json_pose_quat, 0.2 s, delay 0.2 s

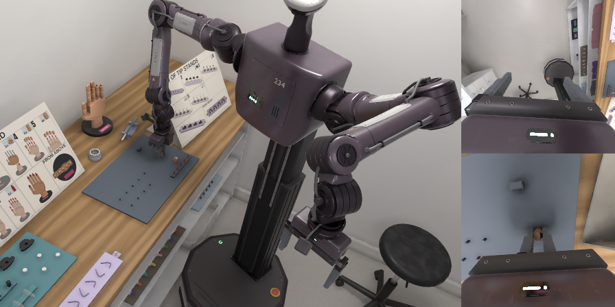R 175 -403 863, 0 0 -100, -96 -28 0, 17. L 472 411 1325, 0 0 -100, 0 -100 0, 110. Base. Camera 1032 569 2064, -60 -44 -66, -69 71 15
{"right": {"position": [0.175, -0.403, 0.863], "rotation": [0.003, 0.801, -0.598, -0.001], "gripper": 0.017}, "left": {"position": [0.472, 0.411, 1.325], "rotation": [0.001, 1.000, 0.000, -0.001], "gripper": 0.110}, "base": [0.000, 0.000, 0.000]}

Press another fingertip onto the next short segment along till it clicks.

{"right": {"position": [0.180, -0.419, 0.898], "rotation": [0.003, 0.780, -0.625, -0.001], "gripper": 0.000}, "left": {"position": [0.473, 0.411, 1.324], "rotation": [0.001, 1.000, 0.000, 0.000]}}
